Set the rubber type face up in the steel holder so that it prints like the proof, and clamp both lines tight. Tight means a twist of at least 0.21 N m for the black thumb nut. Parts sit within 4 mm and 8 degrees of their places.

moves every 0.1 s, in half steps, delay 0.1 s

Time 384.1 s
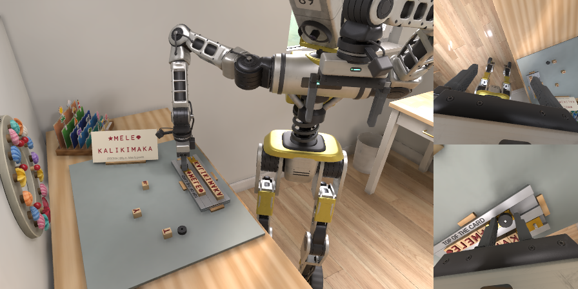C533 R471684491500600500482500598034e471574539 L564576387500600500401500516110e625535423

R500500500500486500500
hold
R500500500500500500466
hold
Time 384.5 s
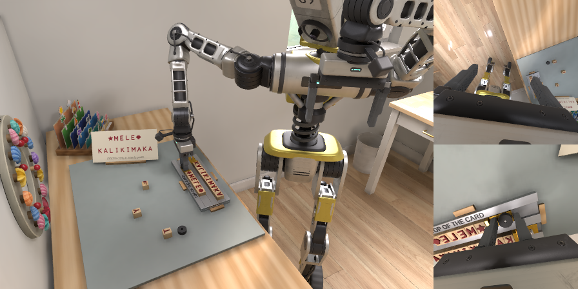C533 R471684491500600500465500594034e470573537 L564576387500600500401500516110e625535423

hold
hold
R500500502500506500500
R500500502500532500500
R500500502500558500500
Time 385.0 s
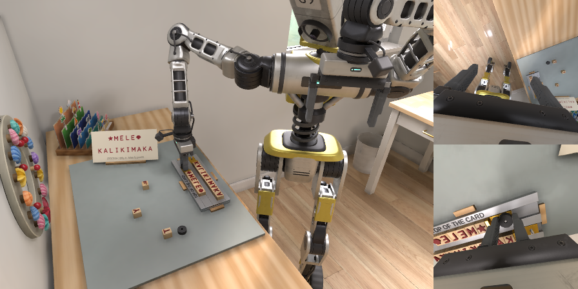C533 R471684491500600500467500594027e470573538 L564576387500600500401500516110e625535423

R498500500500560500500
R498500500500546500500
R498500502500528500500
R500500502
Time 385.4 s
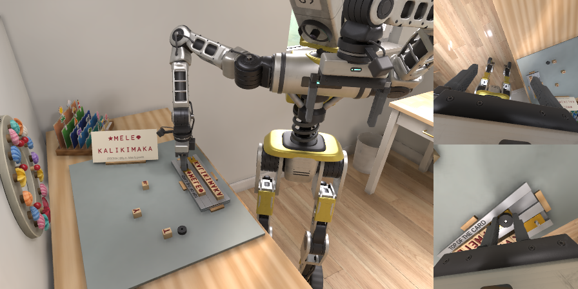C533 R471684491500600500504500600028e472576540 L564576387500600500401500516110e625535423

hold
hold
R500500502502518500500
R500500502502536498500
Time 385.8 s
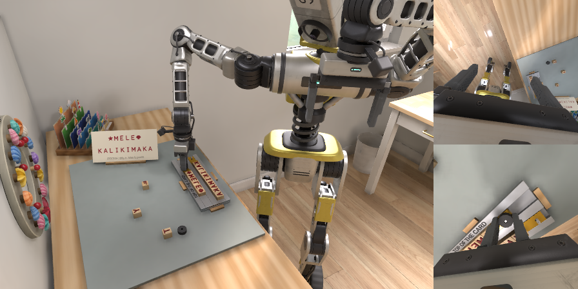C533 R471684491499600499508501600028e473576541 L564576387500600500401500516110e625535423

R500500502500536500500e511514514
R500500502500528500500
R500500502500516500500
hold
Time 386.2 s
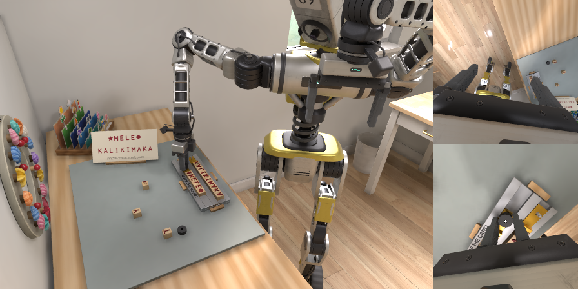C533 R471684491500600500530500595028e474578543 L564576387500600500401500516110e625535423

hold
R498500502500528500500
R498500502500552500500
R500500502500552500500
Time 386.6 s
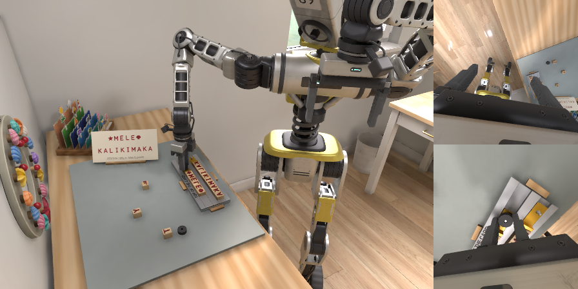C533 R471684491500600500540500592028e475579544 L564576387500600500401500516110e625535423

R502500502500540500500
R502500500500522500500
hold
R500500502
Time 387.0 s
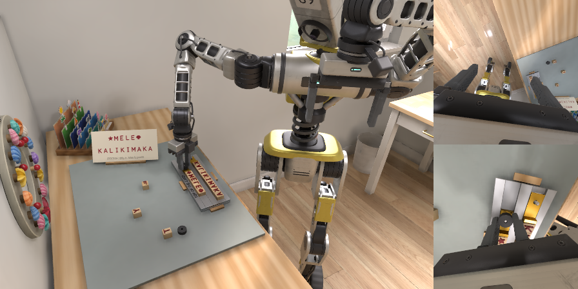C533 R471684491499600500564501577027e476581546 L564576387500600500401500516110e625535423

hold
R500500502500506500500
R500500502500524498500
R500500502500540498500e512516512
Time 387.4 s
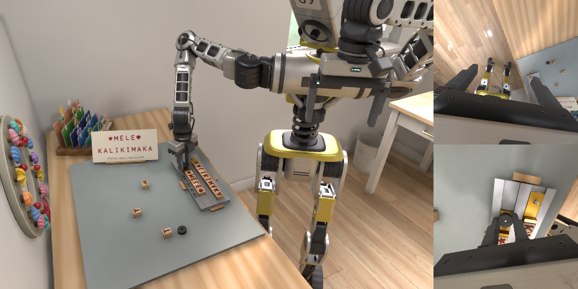C533 R471684491499600499567501574027e476581546 L564576387500600500401500516110e625535423

R500500502502542500500
R500500502502532500500
R500500500500518500500
R500500500500508500500
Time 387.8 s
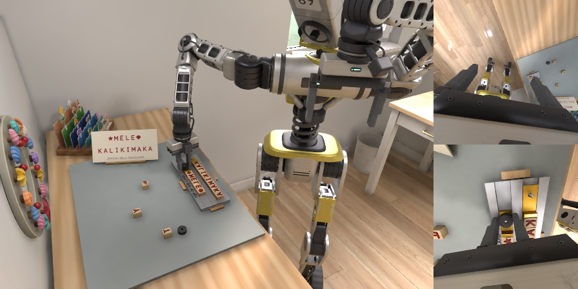C533 R471684491500600500584500555028e478584548 L564576387500600500401500516110e625535423

hold
hold
R502500500500522500500
R502500500500544500500
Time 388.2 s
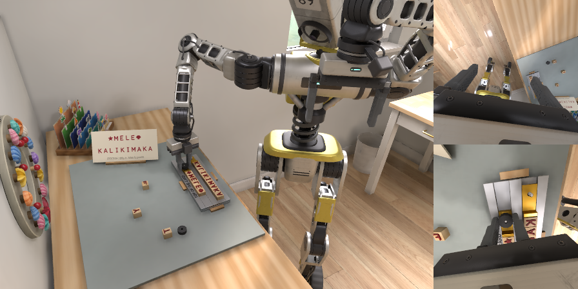C533 R471684491500600500585500552028e478584548 L564576387500600500401500516110e625535423

R500500500500544500500
R500500502500532500500e511514512
R500500502500518500500
hold
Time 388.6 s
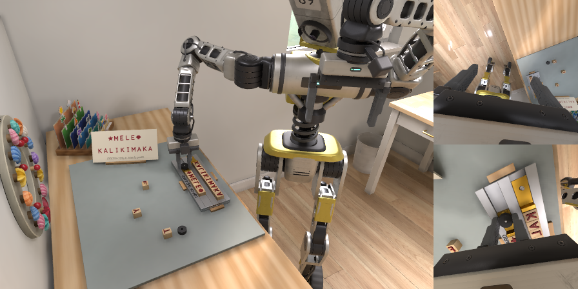C533 R471683491500600500597500526027e481587550 L564576387500600500401500516110e625535423

hold
R500500500500500500510
R500500500500500500507
hold
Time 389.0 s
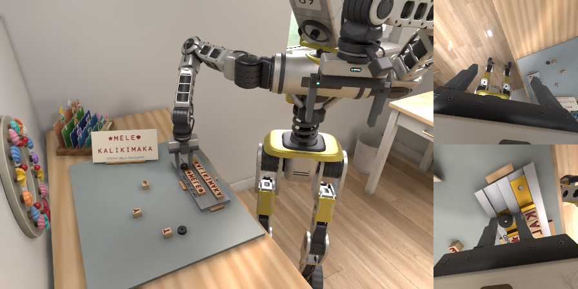C533 R471684491500600500597500525037e481588550 L564576387500600500401500516110e625535423

hold
R500500500500494500500
R500500500500466500500
R500500500500436500500
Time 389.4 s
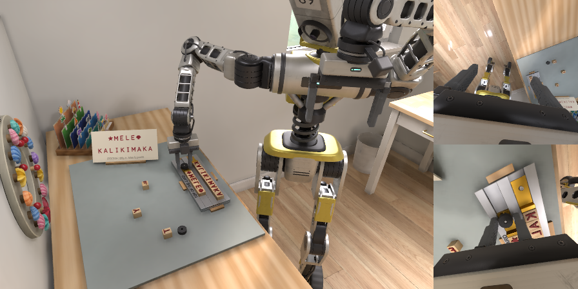C533 R471684491500600500596500529034e481588550 L564576387500600500401500516110e625535423

R500500498500416500500e481472483
R500500498500410500500
R500500500500408500500
R500500500500406500500
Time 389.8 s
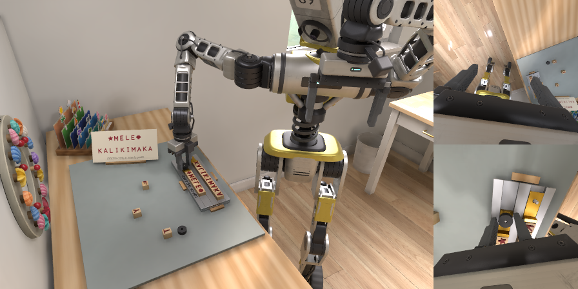C533 R471684491500600500561500580034e477582546 L564576387500600500401500516110e625535423

R500500500500406500500e481472475
R500500500500408500500
R500500500500418500500
R500500500500434500500
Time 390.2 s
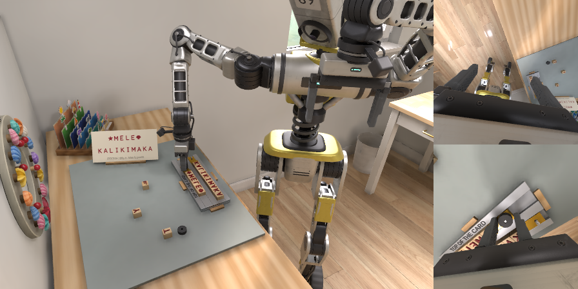C533 R471684491500600500496500600034e472576540 L564576387500600500401500516110e625535423

R500500500500462500500
R498500500500486500500
hold
R500500500500500500466
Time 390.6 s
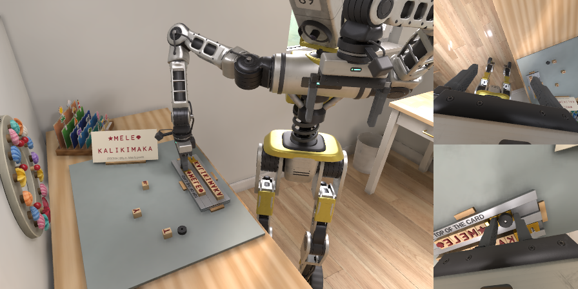C533 R471684491500600500472500596034e470573537 L564576387500600500401500516110e625535423

hold
R500500502
hold
R500500502500506500500
R500500502500534500500e509512515
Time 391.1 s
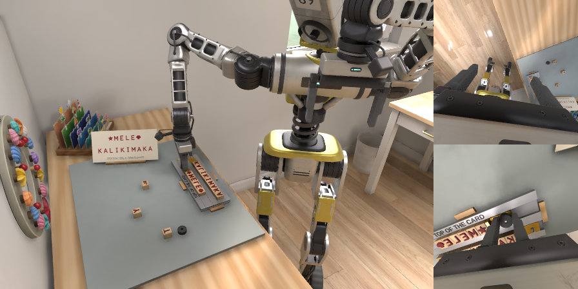C533 R471684491500600500472500596027e470573537 L564576387500600500401500516110e625535423

R500500502500560500500
R498500500500562500500
R498500502500550500500
R500500502500530500500
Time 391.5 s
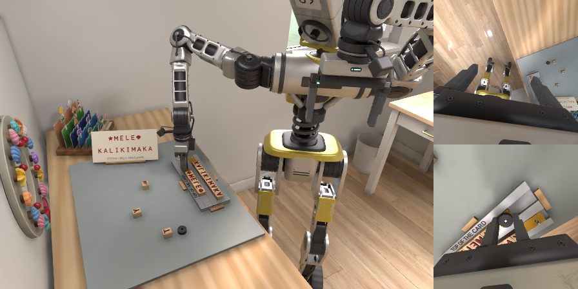C533 R471684491500600500509500600029e472576540 L564576387500600500401500516110e625535423

R500500502
hold
hold
R500500502500524500500
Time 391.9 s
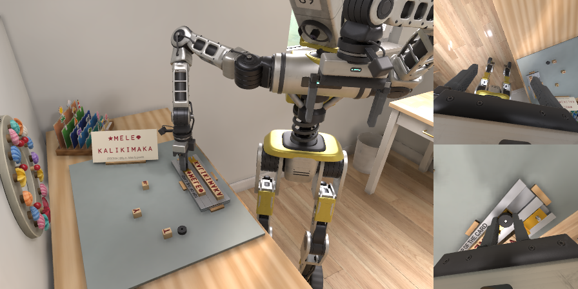C533 R471684491500600499517501599028e473577541 L564576387500600500401500516110e625535423

R500500502500546500500e513518516
R500500502502548500500
R498500502502536500500
R498500502500520500500
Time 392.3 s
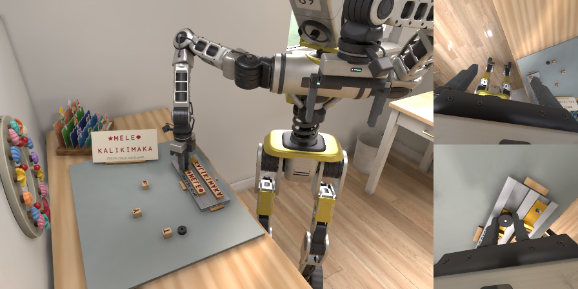C533 R471684491500600500543500590028e475579544 L564576387500600500401500516110e625535423

hold
hold
R500500502500532500500
R500500502500562500500
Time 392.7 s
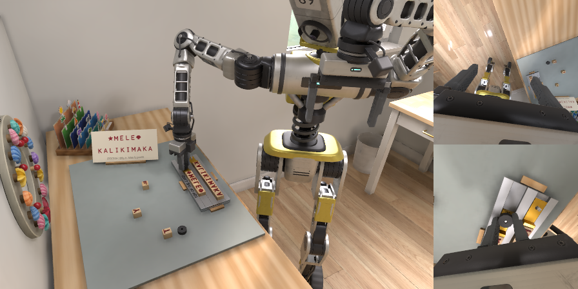C533 R471684491500600500551500586027e475580544 L564576387500600500401500516110e625535423

R502500502500562500500
R500500500500550500500e512522512
R500500502500530500500
hold
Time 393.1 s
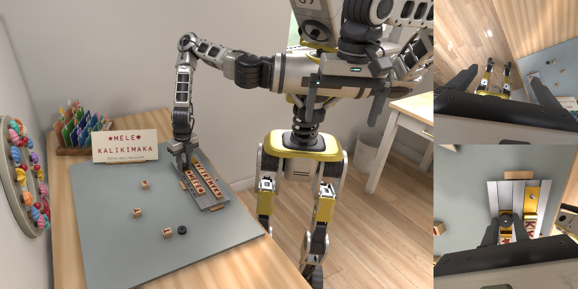C533 R471684491500600500580500559029e478583547 L564576387500600500401500516110e625535423

hold
hold
R500500500502522500500
R500500500502540500500
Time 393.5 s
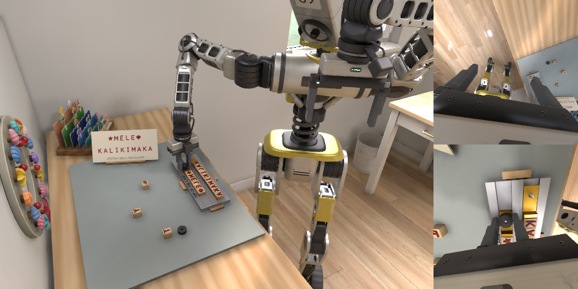C533 R471684491500600500583501556028e478584548 L564576387500600500401500516110e625535423

R500500500500540500500
R500500500498530500500
R502500500500516500500
R502500500500506500500
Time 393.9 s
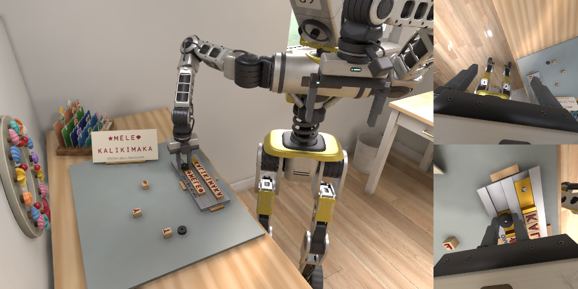C533 R471684491500600500594500533028e480587549 L564576387500600500401500516110e625535423

hold
hold
R500500500500500498510
R500500500500500498507
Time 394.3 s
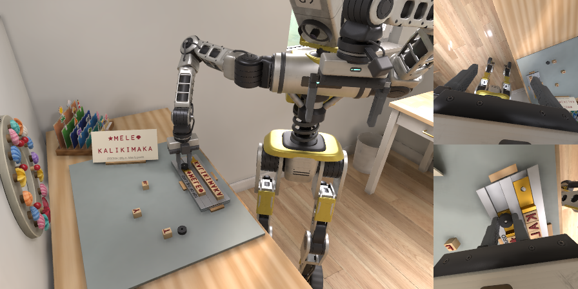C533 R471684491500600500595500532029e480587549 L564576387500600500401500516110e625535423

R500500500500494500500
R500500500500466500500e495494495
R500500500500436500500
R500500500500416500500
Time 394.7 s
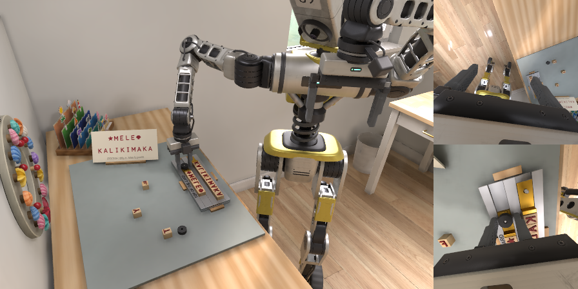C533 R471684491500600500588500547034e480586549 L564576387500600500401500516110e625535423

R500500498500408500500
R500500498500408500500
R500500500498408500500e483474477
R500500500498406500500
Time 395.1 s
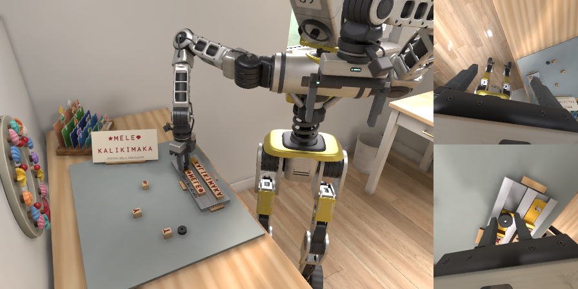C533 R471684491500600500539500592034e474579544 L564576387500600500401500516110e625535423

R500500500500408502500
R500500500500418502500e486480478
R500500500500434500500
R500500500500462500500
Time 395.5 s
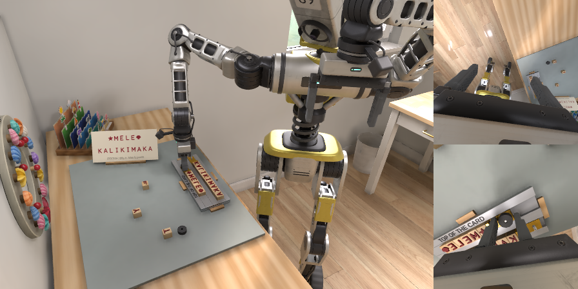C533 R471684491500600500476500597034e471574539 L564576387500600500401500516110e625535423

R498500500500486500500
hold
R500500500500500500466
hold
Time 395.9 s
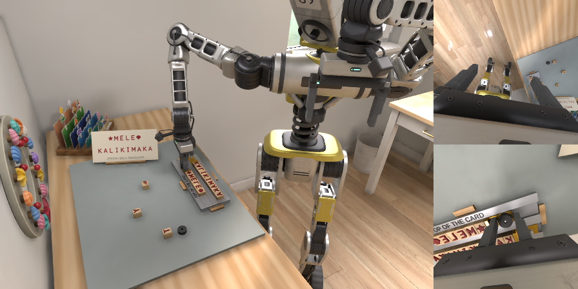C533 R471684491500600500465500594034e470573537 L564576387500600500401500516110e625535423

hold
hold
R500500502500506500500
R500500502500534500500
R500500502500560500500
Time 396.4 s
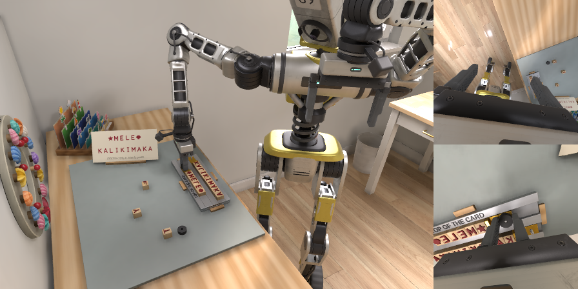C533 R471684491500600500466500594028e470573537 L564576387500600500401500516110e625535423

R498500500500562500500
R498500500500548500500e512516518
R498500502500528500500
R500500502500512500500
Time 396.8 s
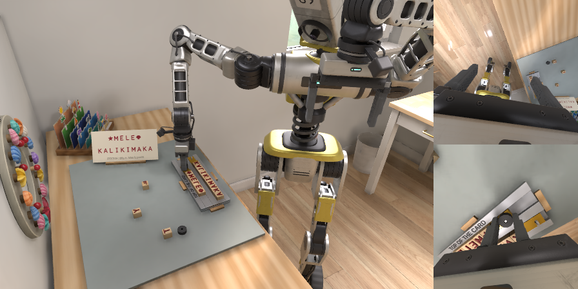C533 R471684491500600500505500600028e472576541 L564576387500600500401500516110e625535423

hold
hold
R500500502500502500510
R500500502500502500506
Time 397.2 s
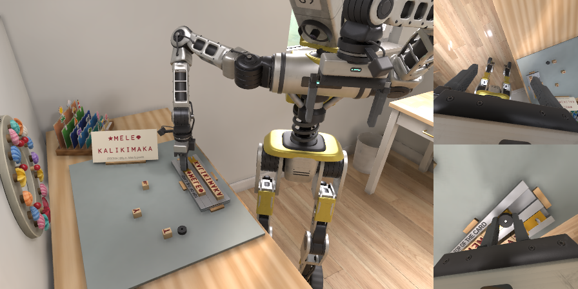C533 R471684491500600500510500600028e473576541 L564576387500600500401500516110e625535423

hold
R500500498
R500498498
R500486498
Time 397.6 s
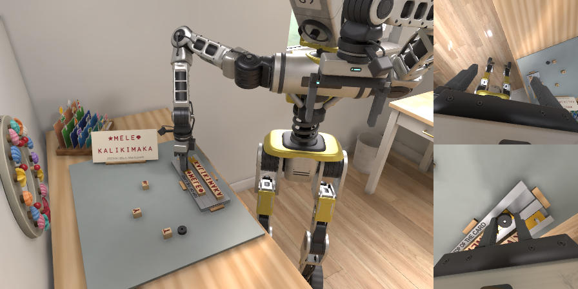C533 R471684491500600500511500599034e473576542 L564576387500600500401500516110e625535423

R500476498500498500500
R502472489500490500500
R502474477500478500503
R501484455502456500500
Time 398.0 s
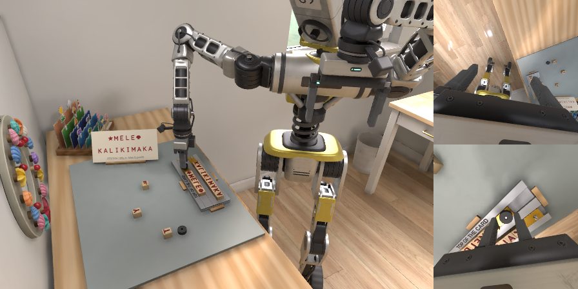C533 R471679490499600500507501600034e474574542 L564576387500600500401500516110e625535423

R503492432502436500500
R504498414500422500500e449528438
R506500405500412500500
R507500399500406500500
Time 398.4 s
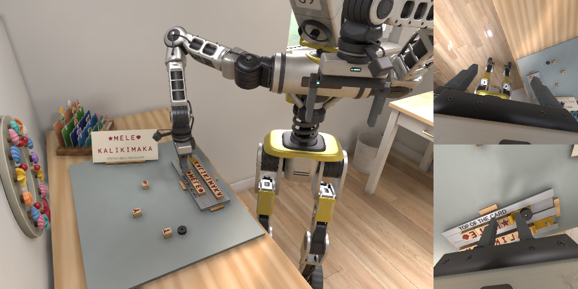C533 R472677477500600500464500593037e466576533 L564576387500600500401500516110e625535423

R505500399500406500500
R505500399500406500500
R505500401500406500500
R505500401500406500500
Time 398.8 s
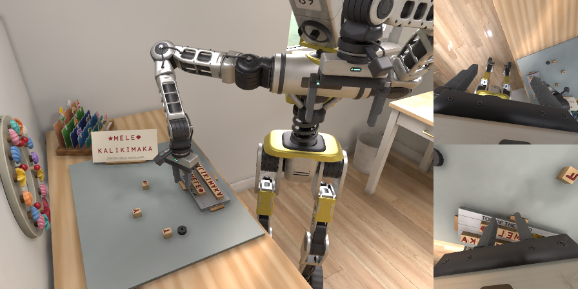C533 R473677455500600500412500548037e457584514 L564576387500600500401500516110e625535423

R505498401498406500500
R505498399498406500500
R505500401500406500500e497526411
R505502411500414500500
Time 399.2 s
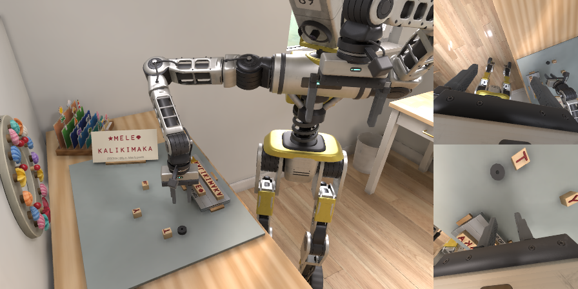C533 R474677433500600500402500480037e453592496 L564576387500600500401500516110e625535423

R504502424498428500500
R504510446498448500500
R502518467500468500500
R501518484500484500500
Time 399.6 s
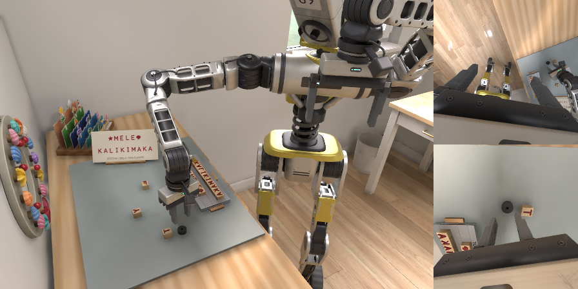C533 R476678417500600500426500432037e455596481 L564576387500600500401500516110e625535423

R501512494500494500500
hold
hold
hold
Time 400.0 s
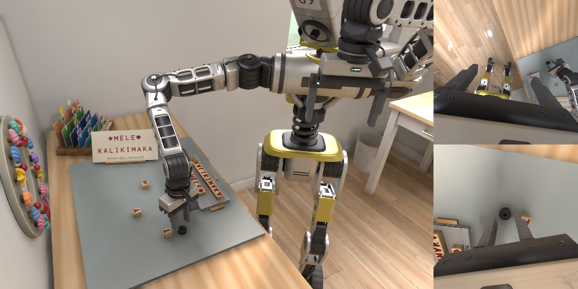C533 R476681415500600500432500427037e455597478 L564576387500600500401500516110e625535423

R500518502
R502534502500502500500
R502536502
R500528500
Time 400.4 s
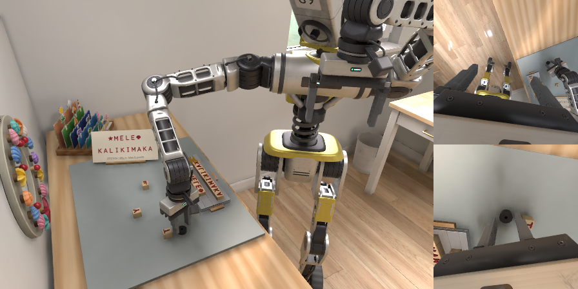C533 R476685415500600500431501428037e456598477 L564576387500600500401500516110e625535423

R498518500
R500506498498500500463
hold
R500500500
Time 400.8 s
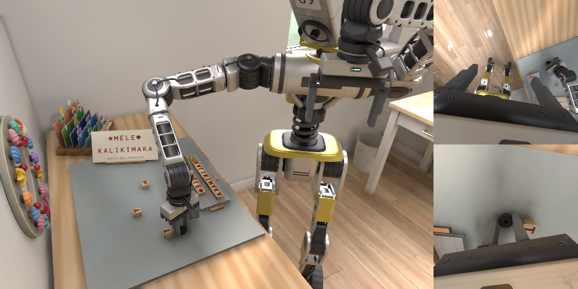C533 R476688415500600500431500428027e456600476 L564576387500600500401500516110e625535423

hold
R500498500
R500480502
R500460502
R500454510500494500500
R501458524502484500500
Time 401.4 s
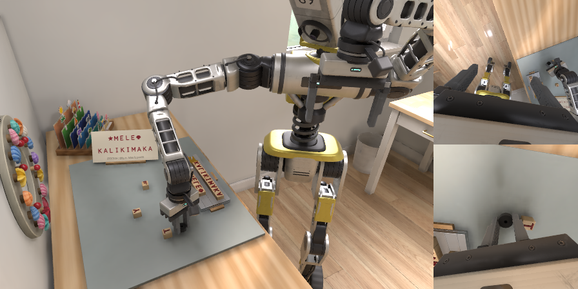C533 R476684415500600499431500428027e455598478 L564576387500600500401500516110e625535423

R501472549502468500500
R501488569500452500500
R501498589500440500500
R501500600500432500500
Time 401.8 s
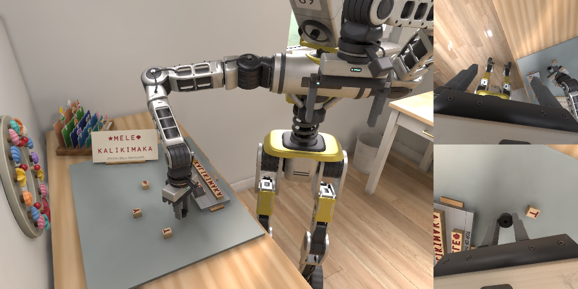C533 R476678425500600500449500414027e454594487 L564576387500600500401500516110e625535423

R502502606500428500500
R502502606500428500500
R502500606502430500500e517466588
R502500606502430500500
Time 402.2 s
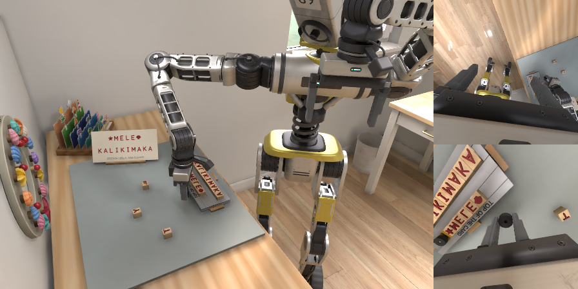C533 R476678447500600499499499400027e455587506 L564576387500600500401500516110e625535423

R501500602500428500500
R502500604500428500500
R502500606502428500500e541444565
R502500606502428500500e543440555
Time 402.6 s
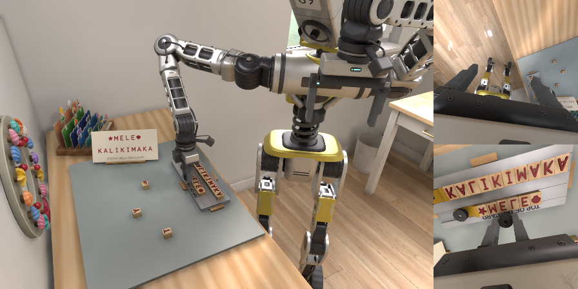C533 R477678470500600499550499414027e461577524 L564576387500600500401500516110e625535423

R502502604500428500500e542436541
R499502602500430500500e539436525
R500500594502436502500
R499500580502444502500e517448491
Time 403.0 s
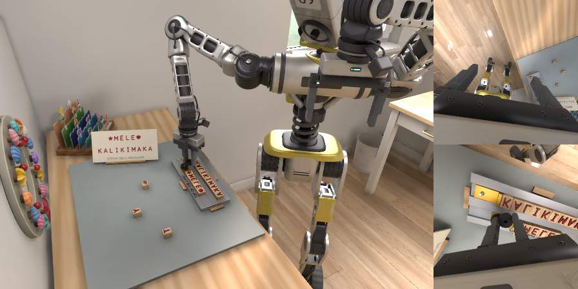C533 R477678492500600499587499451027e470564533 L564576387500600500401500516110e625535423

R501502557500460500500e505464483
R501502535500476500500e499480486
R501504516500488500500
R499506506
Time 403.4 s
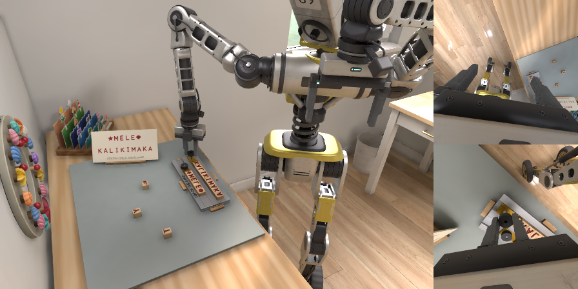C533 R477678505500600500598500480027e473556531 L564576387500600500401500516110e625535423

R498506502
R500504500
hold
hold
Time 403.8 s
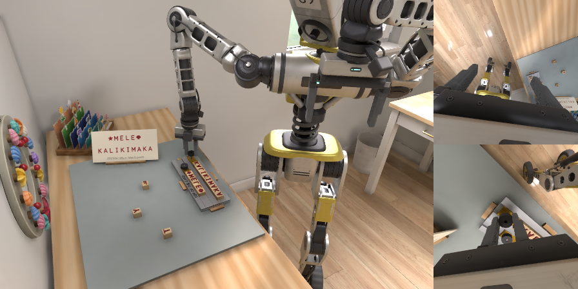C533 R477679506500600500598500482027e472557531 L564576387500600500401500516110e625535423

R500500500
hold
R500500500500498500500
R500504500
R500508500500500500500
R500510500
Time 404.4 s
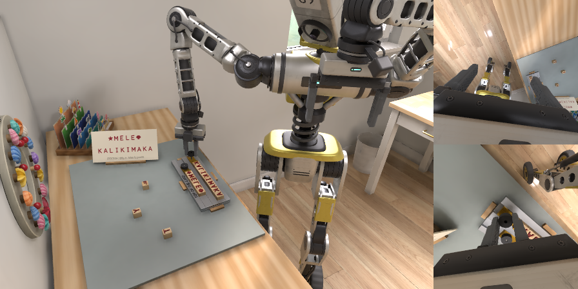C533 R477680506500600500599500483027e472557531 L564576387500600500401500516110e625535423

R500510500
R500510500
R500510500
R500508500
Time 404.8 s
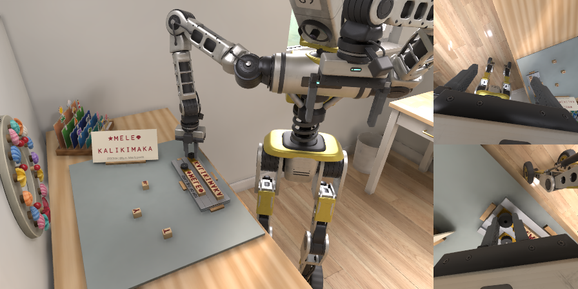C533 R477682506500600500598500483027e471560532 L564576387500600500401500516110e625535423

R500506500
hold
hold
R500506500500516500500
